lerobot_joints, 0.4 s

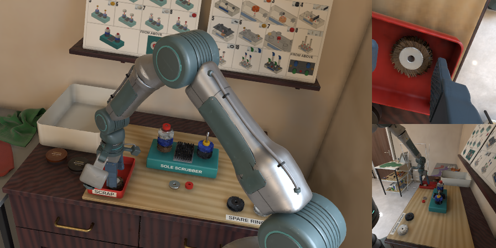R joints -46 51 93 0 36 -37, 446 435 57, 1 0 -100, -99 11 -1, 65. Torso joints 329. Camera -409 270 855, 84 -5 -54, 1 -99 11
{"j1.pos": -46.5, "j2.pos": 50.5, "j3.pos": 92.6, "j4.pos": -0.5, "j5.pos": 36.0, "j6.pos": -37.0, "grip.pos": 73, "t1.pos": 329.5}

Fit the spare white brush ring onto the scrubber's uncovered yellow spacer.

{"j1.pos": -43.3, "j2.pos": 44.5, "j3.pos": 100.9, "j4.pos": -0.4, "j5.pos": 33.9, "j6.pos": -40.2, "grip.pos": 76, "t1.pos": 329.5}
